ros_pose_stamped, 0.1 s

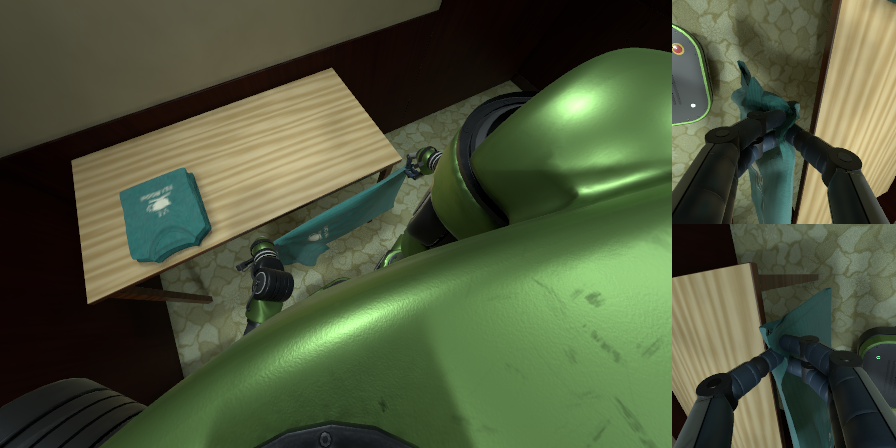R 361 -535 144, 41 -2 -91, -91 6 -41, 0, tips 0 -8 144, 12 4 146, -12 5 146. L 360 57 144, 41 -2 -91, 91 -7 41, 0, tips 0 4 146, 12 -7 148, -12 -9 147. Base. Camera 74 -30 865, 31 -19 -93, -52 -85 0
right_pose: {position: {x: 0.3613, y: -0.5347, z: 0.1444}, orientation: {x: -0.667, y: 0.715, z: -0.152, w: 0.147}}
right_gripper: {position: 0.0000}
right_thumb: {thumb_x: 0.0000, thumb_y: -0.0081, thumb_z: 0.1440}
right_index: {index_x: 0.0115, index_y: 0.0042, index_z: 0.1455}
right_middle: {middle_x: -0.0115, middle_y: 0.0047, middle_z: 0.1455}
left_pose: {position: {x: 0.3597, y: 0.0567, z: 0.1436}, orientation: {x: 0.716, y: 0.666, z: 0.148, w: 0.151}}
left_gripper: {position: 0.0000}
left_thumb: {thumb_x: 0.0000, thumb_y: 0.0045, thumb_z: 0.1462}
left_index: {index_x: 0.0115, index_y: -0.0070, index_z: 0.1476}
left_middle: {middle_x: -0.0115, middle_y: -0.0088, middle_z: 0.1471}
base: {forward: 0.0000, left: 0.0000, turn_left: 0.000}

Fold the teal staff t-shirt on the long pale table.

right_pose: {position: {x: 0.3619, y: -0.5353, z: 0.1436}, orientation: {x: -0.667, y: 0.715, z: -0.151, w: 0.146}}
right_thumb: {thumb_x: 0.0000, thumb_y: 0.0180, thumb_z: 0.1275}
right_index: {index_x: 0.0115, index_y: -0.0162, index_z: 0.1340}
right_middle: {middle_x: -0.0115, middle_y: -0.0161, middle_z: 0.1338}
left_pose: {position: {x: 0.3599, y: 0.0573, z: 0.1431}, orientation: {x: 0.716, y: 0.666, z: 0.146, w: 0.150}}
left_thumb: {thumb_x: 0.0000, thumb_y: -0.0263, thumb_z: 0.1258}
left_index: {index_x: 0.0115, index_y: 0.0186, index_z: 0.1340}
left_middle: {middle_x: -0.0115, middle_y: 0.0157, middle_z: 0.1345}
base: {forward: 0.0218, left: 0.0000, turn_left: 0.000}
